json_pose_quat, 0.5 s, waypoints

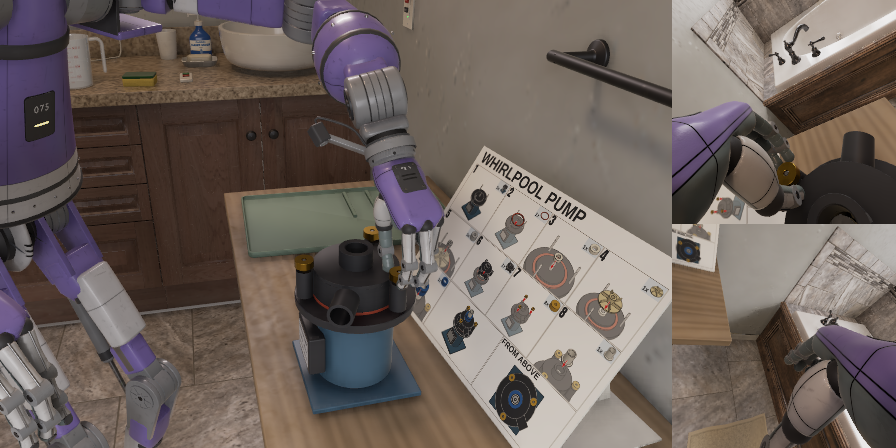R 392 -344 222, 0 0 -100, 100 0 0, 96, tips 15 -12 123, 21 106 124, 4 106 125, -13 107 122. L 609 43 202, -1 1 -100, -80 60 1, 28, tips 18 -25 124, 24 -68 125, 7 -69 125, -10 -42 60. Base. Camera 828 -572 596, -40 80 -45, 89 45 1
{"right": {"position": [0.392, -0.344, 0.222], "rotation": [0.000, -0.707, -0.707, 0.000], "gripper": 0.096, "thumb": [0.015, -0.012, 0.123], "index": [0.021, 0.106, 0.124], "middle": [0.004, 0.106, 0.125], "ring": [-0.013, 0.107, 0.122]}, "left": {"position": [0.609, 0.043, 0.202], "rotation": [0.002, 0.449, -0.894, -0.004], "gripper": 0.028, "thumb": [0.018, -0.025, 0.124], "index": [0.024, -0.068, 0.125], "middle": [0.007, -0.069, 0.125], "ring": [-0.010, -0.042, 0.060]}, "base": [0.000, 0.000, 0.000]}

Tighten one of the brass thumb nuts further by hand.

{"right": {"position": [0.391, -0.344, 0.222]}, "left": {"position": [0.610, 0.043, 0.202], "rotation": [0.002, 0.552, -0.834, 0.001], "gripper": 0.006, "thumb": [0.015, -0.030, 0.124], "index": [0.024, -0.064, 0.125], "middle": [0.007, -0.063, 0.125], "ring": [-0.010, -0.040, 0.066]}}
